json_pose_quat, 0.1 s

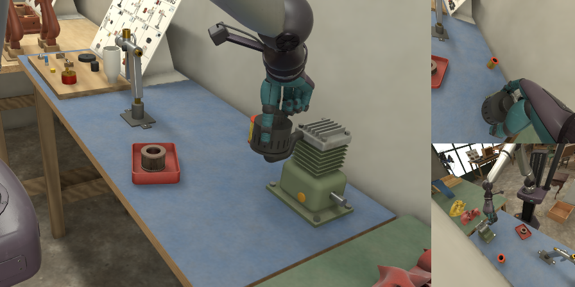R 557 -95 167, -1 -1 -100, 87 49 -2, 76, tips 15 1 125, 24 92 126, 7 92 126, -10 40 66, -22 39 60. Camera 11 -554 507, 59 65 -48, 77 -63 8
{"arm": {"position": [0.557, -0.095, 0.167], "rotation": [0.001, -0.504, -0.864, 0.009], "gripper": 0.076, "thumb": [0.015, 0.001, 0.125], "index": [0.024, 0.092, 0.126], "middle": [0.007, 0.092, 0.126], "ring": [-0.010, 0.040, 0.066], "little": [-0.022, 0.039, 0.060]}}

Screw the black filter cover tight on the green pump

{"arm": {"position": [0.558, -0.095, 0.169], "rotation": [0.000, -0.225, -0.974, 0.000], "index": [0.024, 0.093, 0.126], "middle": [0.007, 0.093, 0.126], "ring": [-0.010, 0.039, 0.065]}}
